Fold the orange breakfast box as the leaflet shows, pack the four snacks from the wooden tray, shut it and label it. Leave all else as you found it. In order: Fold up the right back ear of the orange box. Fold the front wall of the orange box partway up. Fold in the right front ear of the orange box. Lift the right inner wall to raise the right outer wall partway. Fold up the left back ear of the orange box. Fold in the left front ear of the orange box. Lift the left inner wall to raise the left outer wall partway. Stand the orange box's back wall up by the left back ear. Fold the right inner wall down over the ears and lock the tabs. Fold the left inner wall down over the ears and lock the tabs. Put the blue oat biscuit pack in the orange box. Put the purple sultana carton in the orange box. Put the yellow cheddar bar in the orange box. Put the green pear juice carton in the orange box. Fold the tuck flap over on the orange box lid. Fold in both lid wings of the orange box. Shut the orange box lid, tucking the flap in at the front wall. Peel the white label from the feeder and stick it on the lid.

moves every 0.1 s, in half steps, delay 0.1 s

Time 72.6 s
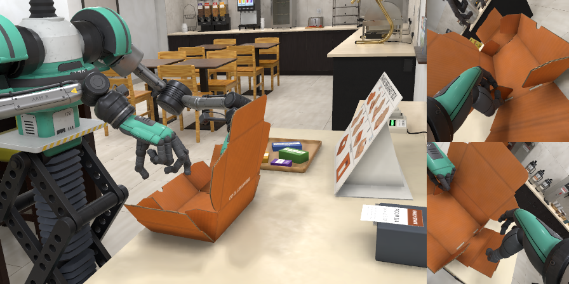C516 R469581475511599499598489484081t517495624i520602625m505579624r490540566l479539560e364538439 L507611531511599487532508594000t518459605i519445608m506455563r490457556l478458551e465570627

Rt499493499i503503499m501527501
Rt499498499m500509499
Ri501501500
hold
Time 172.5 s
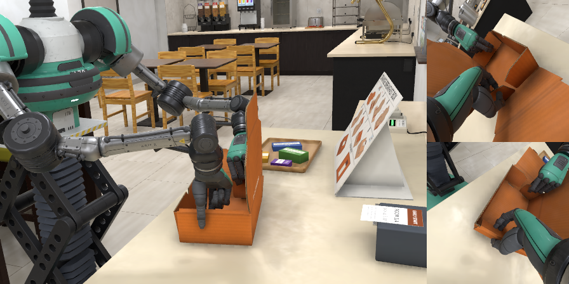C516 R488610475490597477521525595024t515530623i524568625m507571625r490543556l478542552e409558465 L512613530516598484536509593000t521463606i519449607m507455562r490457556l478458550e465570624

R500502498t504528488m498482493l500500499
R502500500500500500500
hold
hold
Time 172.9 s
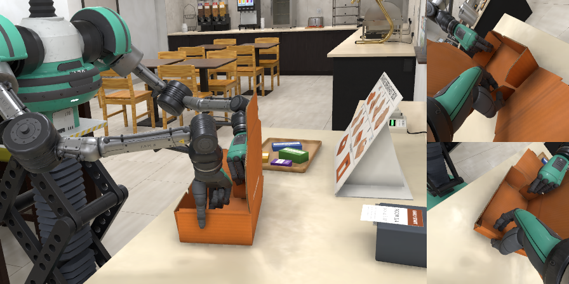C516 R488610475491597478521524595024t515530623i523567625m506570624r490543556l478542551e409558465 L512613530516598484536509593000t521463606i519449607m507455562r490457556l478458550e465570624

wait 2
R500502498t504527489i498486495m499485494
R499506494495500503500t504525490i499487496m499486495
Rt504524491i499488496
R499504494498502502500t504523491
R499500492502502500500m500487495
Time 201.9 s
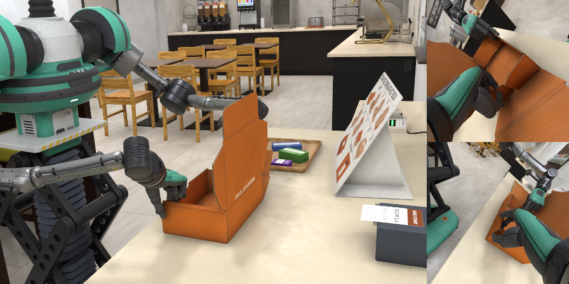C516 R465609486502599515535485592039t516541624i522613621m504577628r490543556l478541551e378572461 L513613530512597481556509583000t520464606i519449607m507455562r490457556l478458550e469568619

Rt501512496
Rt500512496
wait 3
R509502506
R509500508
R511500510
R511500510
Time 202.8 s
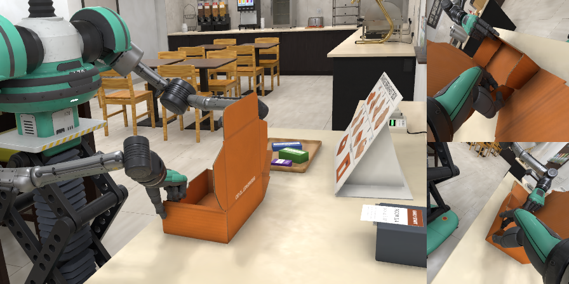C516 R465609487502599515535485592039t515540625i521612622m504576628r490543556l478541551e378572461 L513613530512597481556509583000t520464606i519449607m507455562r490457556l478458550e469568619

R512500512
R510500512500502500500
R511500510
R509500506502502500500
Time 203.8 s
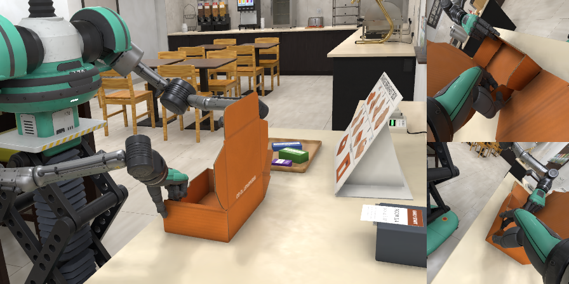C516 R466609488502599515535485593040t514539624i520612622m504575628r490543556l478541551e378572461 L513613530512597481556510583000t520464606i519449607m507455562r490457556l478458550e469568619

R502500498t500509497i495506497m500496500
R500500498t501514495
R500500498502500500500t502516494i495505497m500496499
hold
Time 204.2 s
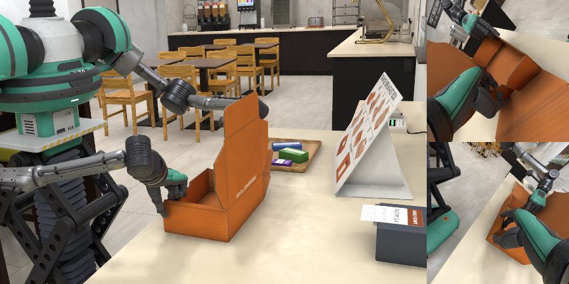C516 R465609488502599515533485593038t514542623i519616620m503575628r490543556l478541551e378572461 L513613530512597481556510583000t520464606i519449607m507455562r490457556l478458550e469568619

hold
R504498501i496501499
Ri495502498
hold
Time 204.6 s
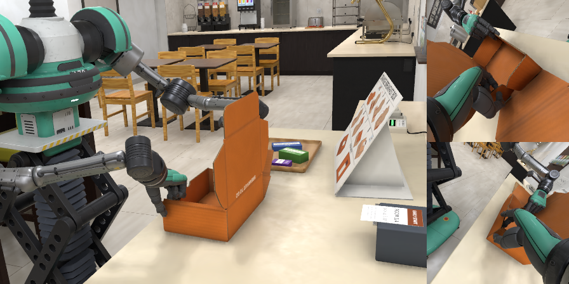C516 R465609487501599515533485593037t514544623i518617619m503575628r490543556l478541551e378572461 L513613530512597481556510583000t520464606i519449607m507455562r490457556l478458550e469568619

Ri495503498
Rm501487498
Ri495503497m501488498
Ri494502498
Rm500494499
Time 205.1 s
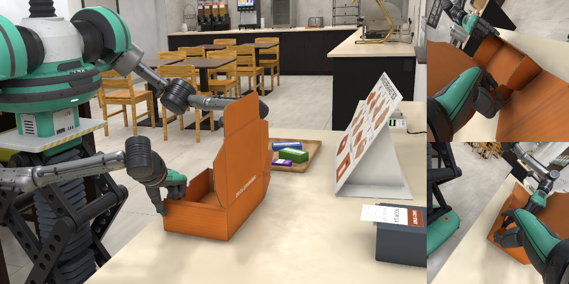C516 R465609487501599515533485593034t514545622i518618618m504570628r490543556l478541551e378572461 L513613530512597481556510583000t520464606i519449607m507455562r490457556l478458550e469568619

Ri494501499m500495499
hold
Ri494500499
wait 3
R506498501500504500500
R504500499 Lt499481490i504518486
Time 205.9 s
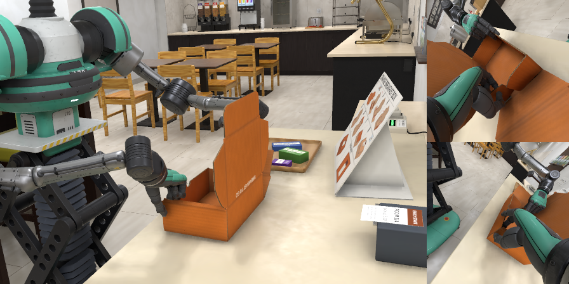C516 R465609487501599515532485593034t514545622i517618618m503570628r490543556l478541551e378572461 L513613530512597481556510583000t520464606i519449607m507455562r490457556l478458550e469568619

hold
R504500499500502500500
R504500499
R505500497
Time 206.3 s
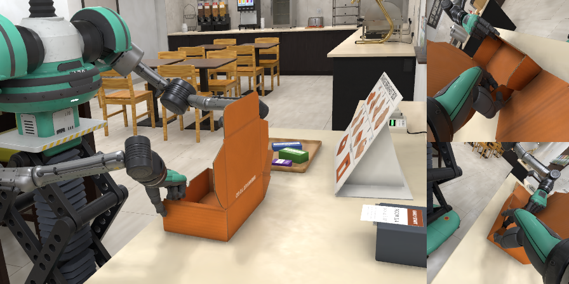C516 R465609487501599514532486594034t514545622i517618618m503570628r490543556l478541551e378572461 L513613531512597481556510583000t520464606i519449607m507455562r490457556l478458550e469568619

R505500497500504502500
hold
hold
hold
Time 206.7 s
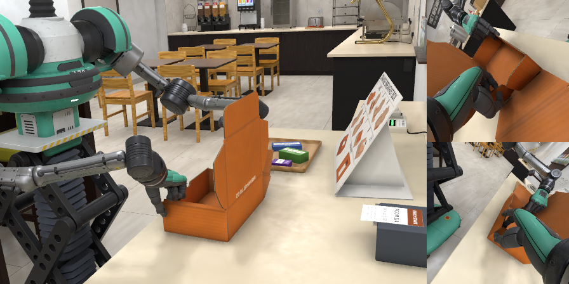C516 R465609487501599514532487594034t514546622i517619618m503571628r490543556l478541551e378571460 L513613530512597481556510583000t520464606i519449607m507455562r490457556l478458550e469568619

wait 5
Rt503510496i500505497m501488497
Rt505513494i501507495m501488498
Rt506514494i500508495
R502500500500502500500t506516493i498507495
Rt506517492i496503497
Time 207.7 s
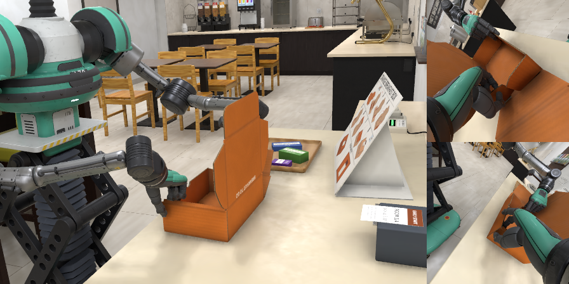C516 R465609487501599514533487593036t516546622i519626614m504569629r490543556l478541551e378571460 L513613530511597481556510583000t520464606i519449607m507455562r490457556l478458550e469568619

Rt505517492i494498500
Rt505517492i494500499
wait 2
R504498499500502500500
R504498501500500500500
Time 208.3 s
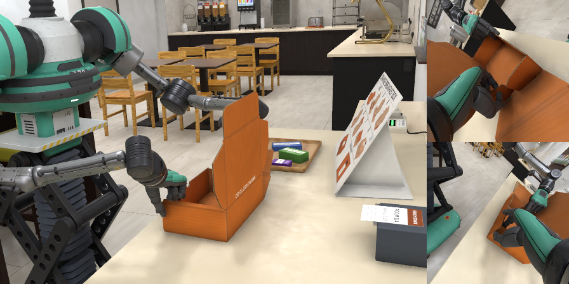C516 R465609487501599514532486594035t516547622i518625614m504569629r490543556l478541551e378571460 L513613530512597481556510583000t520464606i519449607m507455562r490457556l478458550e469568619

hold
R502500500500498500500
hold
hold
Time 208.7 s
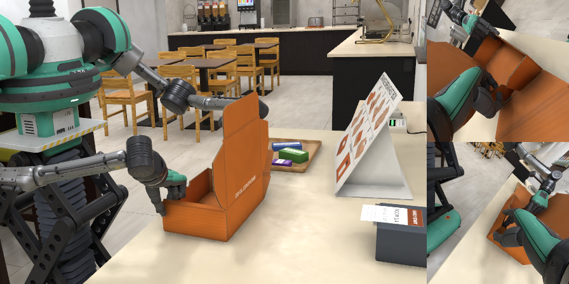C516 R465609487501599514530486595035t517547622i517625614m504569629r490543556l478541551e379571460 L513613530512597481556510583000t520464606i519449607m507455562r490457556l478458550e469568619

hold
hold
hold
Li504518485
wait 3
R504500499500498502500t498490502i507476512m502490496r500497511l501498509
R506502499498494502500
R506504499495492503500t498491502
R503506496493492503500t499494501i501495501 L496516499
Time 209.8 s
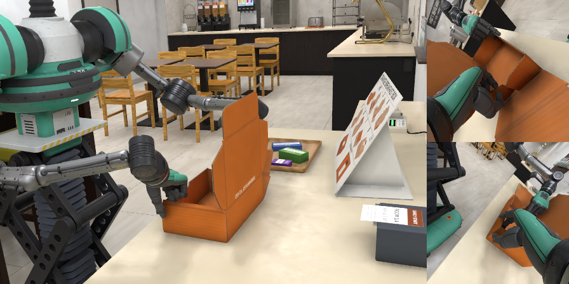C516 R465609487500599513527488595030t516539624i523601626m506565627r490540565l479539559e381571461 L513613531511597481556510583000t520464606i519450607m507455562r490457556l478458550e469568619

R503506494496492501500
R503506494496492501500i500502499m500496498
R501506496498494502500t500498500
R501506496
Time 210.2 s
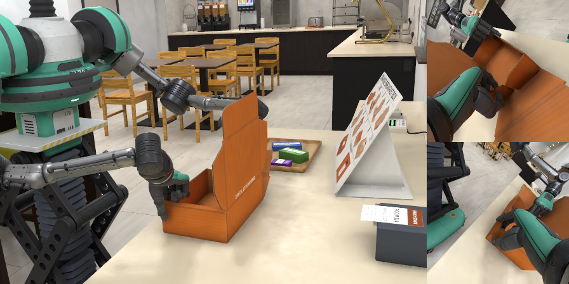C516 R466610487499600510522491597031t515534625i523596627m506564627r490540566l479539560e383570461 L512613531512597481556510583000t520464606i519450607m507455562r490457556l478458550e469568619

Rm500497499
Rt501505499i500505499m500494498l500500499
Rt502519493i500497501m499488495r500501498l500500498
Rt504531485i499489502m499482491r500500497l501500497
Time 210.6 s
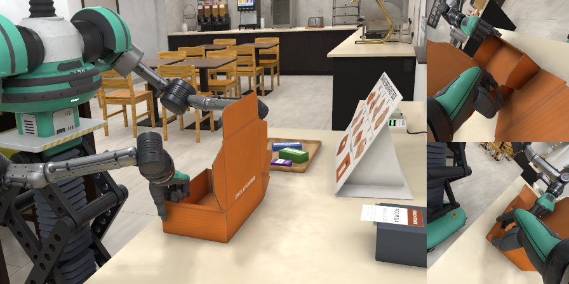C516 R466610487499600510521491597026t515539623i523597627m506563626r490540565l478539559e383570461 L512613531511597481556510583000t520464606i519450607m507455562r490457556l478458550e469568619

Rt504529484i499485502m499480490r500500497
Ri499491501m499480490r500500497l501501497
Rt503526486i499496500r500500497
Ri499500500m498479489l500500498
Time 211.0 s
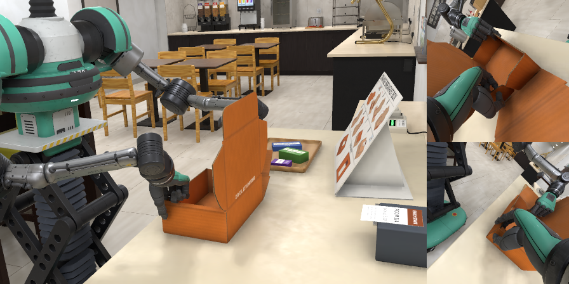C516 R466610487498600509521491597017t516543621i523586629m506562626r490541561l479540555e383570461 L512613530511597481556510583000t520464606i519450607m507455562r490457556l478458550e469568619

Ri499499500r500501497l500500498
Rl500500498
hold
Rm506479489r500501498l500501498
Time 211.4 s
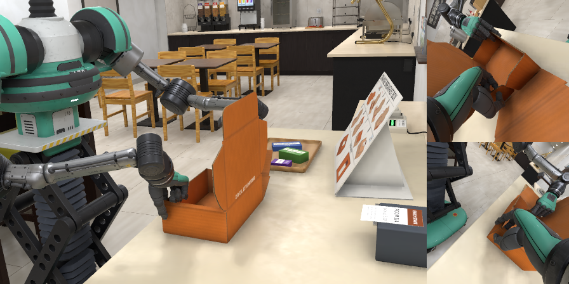C516 R465610486498600509520491597015t514543621i522585629m499561625r490541558l479540553e383570461 L512613530511597481556510583000t520464606i519450607m507455562r490457556l478458550e469568619

hold
Rt503524487
R502500500504502501500t501523488m500479490r499501499l500501499
R502500498506502499500
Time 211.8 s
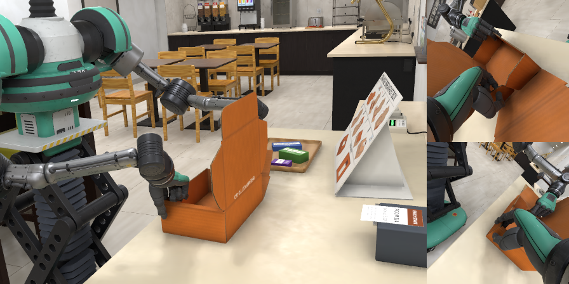C516 R466610487499599510520490597016t518544621i525586629m507562625r490542556l478542551e383570461 L512613530511597481556510583000t520464606i519450607m507455562r490457556l478458550e469568619

R502500498508502499500
R501500496508502499500
R501500496508502499500
R500500498508502501500t498522488i496497500
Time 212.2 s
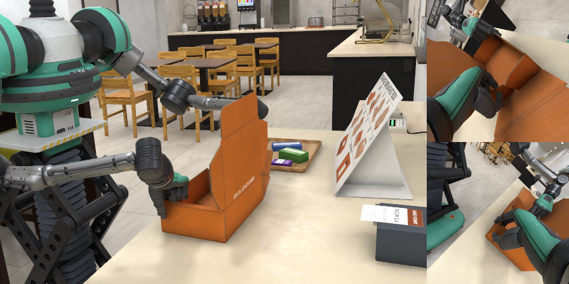C516 R466610487501599515520485597016t519544621i526587629m509562626r489543556l478542551e382571461 L512613530511597481556510582000t520464606i519450607m507455562r490457556l478458550e469568619

hold
hold
R502500498504502501500 Lt500482491
hold
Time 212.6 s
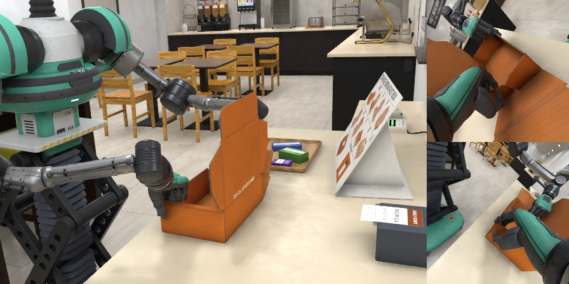C516 R466610487500599516521484597016t519544621i526587628m509562625r489543556l478542551e382571461 L512613530511597481556510582000t520464606i519450607m507455562r490457556l478458550e469568619

Rt497521489m496480490
R502498498
hold
hold
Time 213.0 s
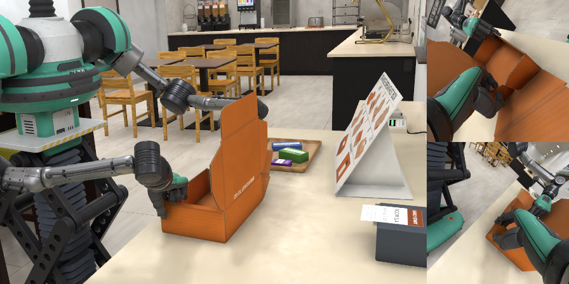C516 R465610486501599517521483596016t517544621i524587628m506562626r489543556l478542551e382571461 L512613530511598481556510582000t520464606i520450607m507455562r490457556l478458550e469568619

hold
R504504501
R504510501
R504516501t499520490i498498500
R504520501
hold
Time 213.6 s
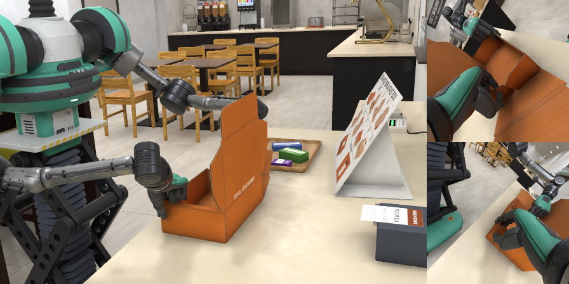C516 R466611486501598517520483596016t517544621i524587628m506562625r489543556l478542551e382571461 L512613530512597481556509583000t520464606i520450607m507455562r490457556l478458550e469568619

R504522501t502525487i498494501
hold
hold
hold
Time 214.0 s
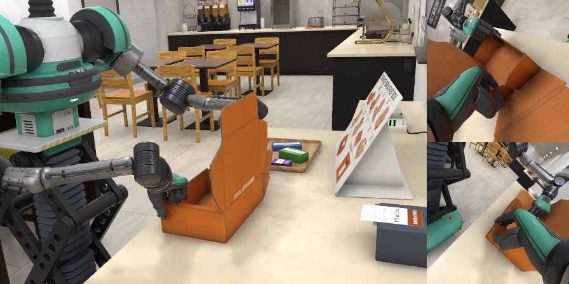C516 R466611486502598517520483596016t518544621i525588629m506562625r489543556l478542551e382571461 L512613530512597481556509583000t520464606i520450607m507455562r490457556l478458550e469568619

hold
hold
R502524502
hold
R502522500 Li504518484
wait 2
R504518503t501518491i498497500m499484493
R504514503t500511495i498502499m500488495
R504510501502504502500t499507497i498505499m500490496
R504506501t499504499i499507499m500491497
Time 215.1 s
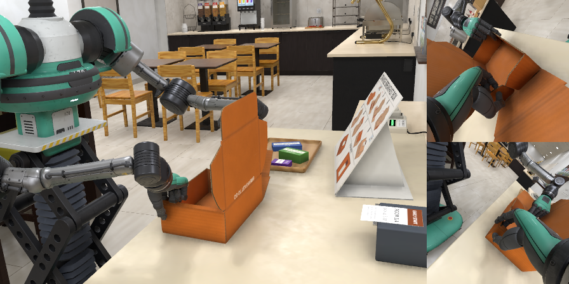C516 R466611486502598517520483596017t518543621i525589628m506562626r489543556l478542551e382571461 L512613530512597481556509583000t520464606i520450607m507455562r490457556l478458550e469568619

R504502501t498502500i499507499m499493497
R504500501t498501500i499505499m500494498
R504500501500502502500t498500500m500495498
Ri499501500
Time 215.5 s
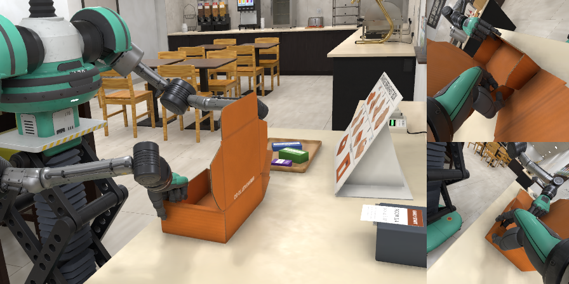C516 R466610487502598518521482596023t518541622i525595627m506562626r489543556l478542551e382571461 L512613530512597481556510582000t520464606i520450607m507455562r490457556l478458550e469568619

R502502498500502500500t499500500m500496498
R502502498m500496499
Ri499500500m500497499r500500501l501499501
hold
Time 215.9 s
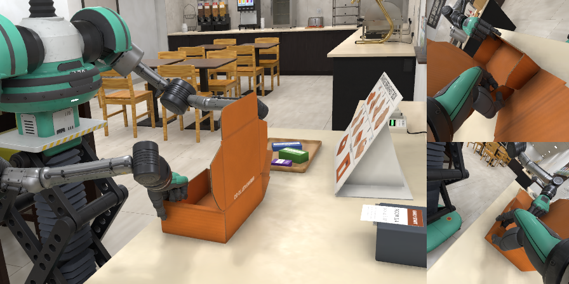C516 R466610487502598517522482596025t517539623i525597627m506562626r489543557l478542552e381571461 L512613531512597481556510582000t520464606i520450607m507455562r490457556l478458550e469568619

Rr500500501l501499501
Rr500500501
Rl500500501
R502506498t500505499i498497501m500495498
R502514498498500502500t500508497i498495501m500493497l500500499
R502522500r500500499
R502528500495502503500l500501499
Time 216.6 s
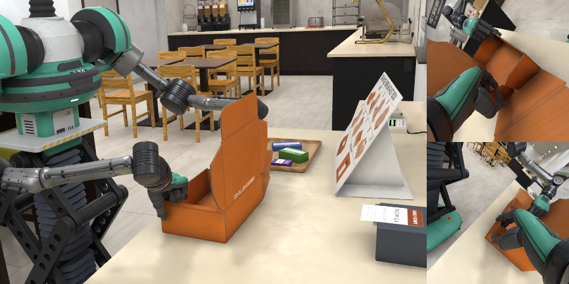C516 R466611487502599517521483596023t518541622i525595627m507562625r490543558l478541552e382571461 L512613531512597481556509583000t520464606i520450607m507455562r490457556l478458550e469568619

R502532500493502503500m499494498r500500499
R502534500491502505500t498506499i499501500m499493498
R500534500491502507500
R500534500488502508500
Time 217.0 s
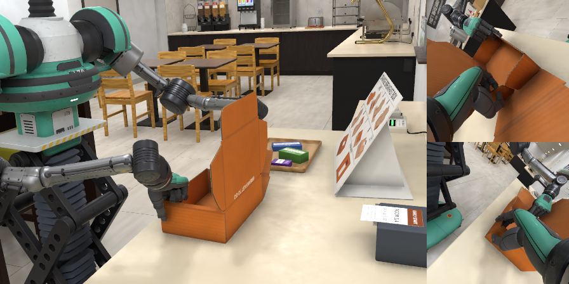C516 R466611487503599512521487597023t518539623i525595627m506560625r490543555l478542551e382571461 L512613531512597481556509583000t520464606i520450607m507455562r490457556l478458550e469568619

R500534500488502510500
R500534500488502510500
R500534500490502509500
hold
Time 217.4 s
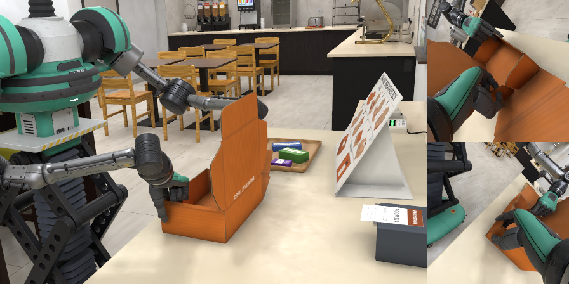C516 R466612487502600504521495598024t518539623i525596627m506559625r490543553l478542551e382571461 L512613531512597481556509583000t520464606i520450607m507455562r490457556l478458550e469568619

R498532498497502508500
hold
R498534498
hold
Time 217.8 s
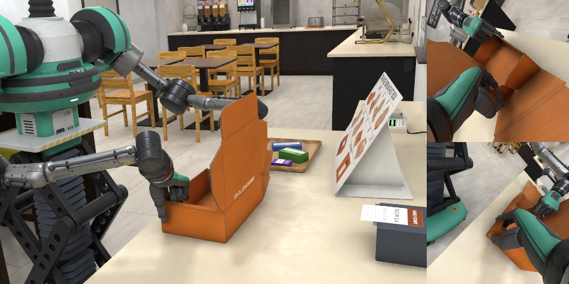C516 R466612487501600502521497598024t518539623i525596627m506559624r490543553l478542551e382571461 L512613531512597481556510583000t520464606i520450607m507455562r490457556l478458550e469568619

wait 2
R499534496t499515494i498496501m500492497
R499538496499502508500t500522490i498491501m500489495
R498540498498502510500
R498542498498502510500t500522490m499489495l501500500
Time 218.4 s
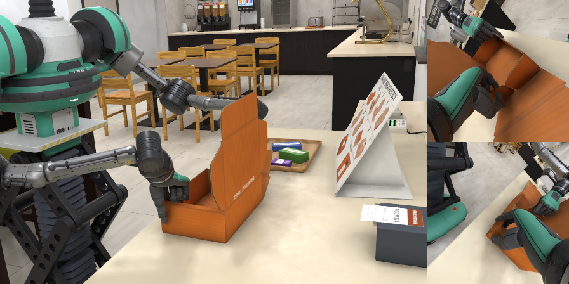C516 R466612487502600501521498598020t518540623i525591628m507558624r490543553l478542551e383571461 L512613531512597481556509583000t520464606i520450607m507455562r490457556l478458550e469568619

R498542498496502510500
R498542498494504511500
R498540498494504511500
R498540498492504511500
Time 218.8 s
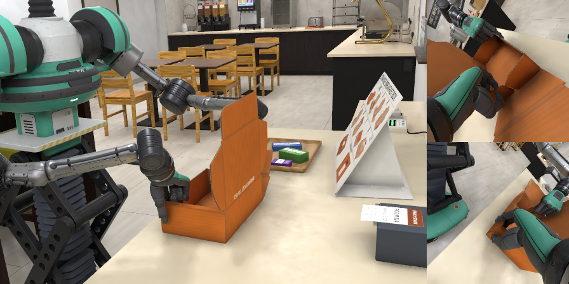C516 R466612487500600497521502598018t518540623i525590628m506557624r490543553l478542551e384570461 L512613531512597481556509583000t520464606i520450607m507455562r490457556l478458550e469568619

R500540500492502511500
R500540500492502511500
R500540500492502511500
R500538500492504509500
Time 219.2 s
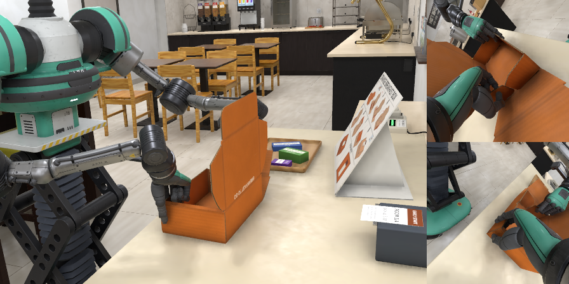C516 R466613487498600492520509598018t518541623i525589628m506557623r490543553l478542551e385570461 L512613531512597481556509583000t520464606i520450607m507455562r490457556l478458550e469568619

R498538500495504507500
hold
Lt501482492i505518484
R498538498
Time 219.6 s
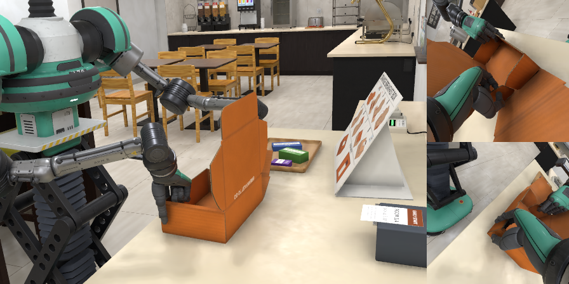C516 R466613487497599488521512597018t519540623i525589628m506556623r490543553l478542551e385570461 L512613531512597481556509583000t520464606i519450607m507455562r490457556l478458550e469568619

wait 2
R498532498t499514494i498502500m500494498r500501502
R500524498t498509496i498505499m500496499
R500516498t498506498i498507499m500498500
R502508500503504505500t498503499i499507499m500499500
R502502500508504503500t497501500i499506499m500500501r500500503
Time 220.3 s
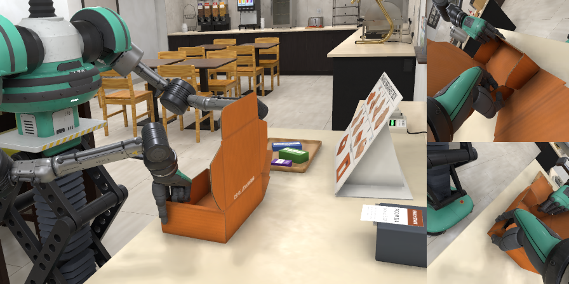C516 R466613487496599489521512597023t518539623i525596627m506557624r490543554l478542551e385570461 L512613531512597481556509582000t520464606i519450607m507455562r490457556l478458550e469568619

R502496498510504502500t498500500i499504499m500501501r500499503
R502494498512502500500t498500500m500501500r500499504l501499501
R505492497514502498500t499500500r500499504l501499502
R502492498516502499500l501499503
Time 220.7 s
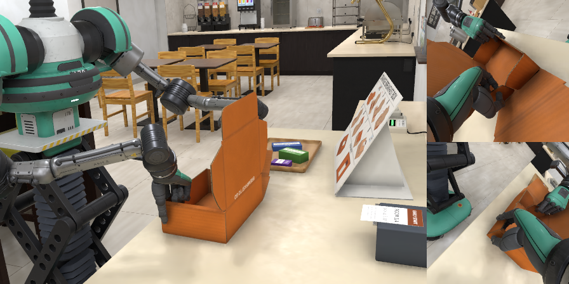C516 R466612488497600496522505597030t517536624i525600626m506560625r490542557l478541552e384570461 L512613531511598481556509582000t520464606i519450607m507455562r490457556l478458550e469568619

R502494498516502499500t500501500m500499500r500499503
R502496500512500498500r500499503l500499502
Ri499501500
Rl500499501
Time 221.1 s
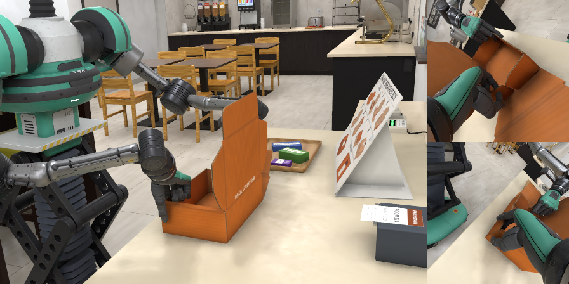C516 R467611488498600504522496597032t517533625i524600626m506561626r490541561l478540555e384570461 L512613530512598481556509582000t520464606i519450607m507455562r490457556l478458550e469568619

Rr500500502l501500501
hold
R502500498502500500500
Rl500500501
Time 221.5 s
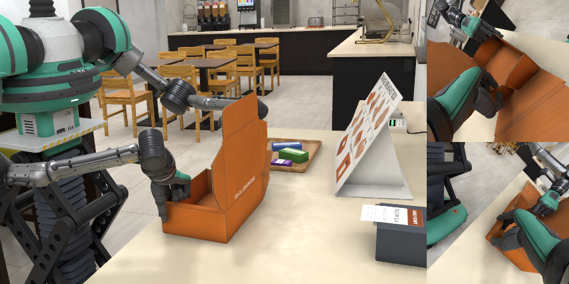C516 R467611488498600504522496597032t517533625i524600626m506561626r490541562l479540556e384570461 L512613530512598481556509582000t520464606i519450607m507455562r490457556l478458550e469568619

Rt499503499m500499499
hold
R500506500t500505499i500499500m500498499
R500514498504502501500m500497499l501500499
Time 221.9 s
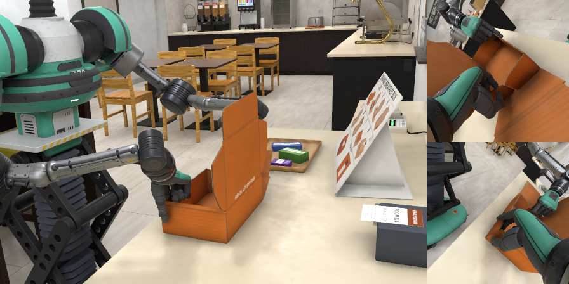C516 R467611488499600505522496597032t516533625i524599626m506561625r490541562l478540557e384571461 L512613530512598481556509582000t520464606i519450607m507455562r490457556l478458550e469568619

R500524498506502501500t500505498r500500499
R500534498506500501500i499502499l500500499
R499540496508500501500t500506498l500500499
R497542493508502501500t499506499i499504499
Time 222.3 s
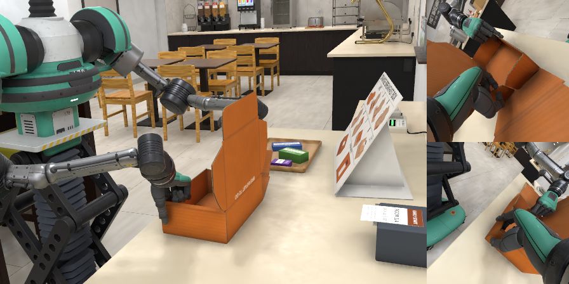C516 R467612488501600508522492597032t517530625i524596627m506559625r490543557l478540555e383571462 L512613531512597481556509582000t520464606i519450607m507455562r490457556l478458550e469568619

R497542493508502503500
R497544491509502506500
R495544491
hold
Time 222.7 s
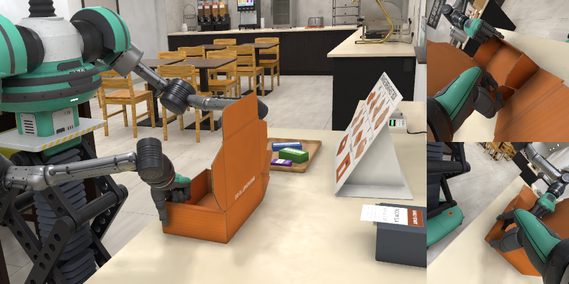C516 R467613489503599511521489597037t518528626i524600626m506559625r490543556l479540555e383572462 L512613531512597481556510582000t520464606i519450607m507455562r490457556l478458550e469568619

R496542489
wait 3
R494540489
hold
hold
R496538489t498513497i500499500m500497499
R496536489509504510500t499525492i499493502m500492497
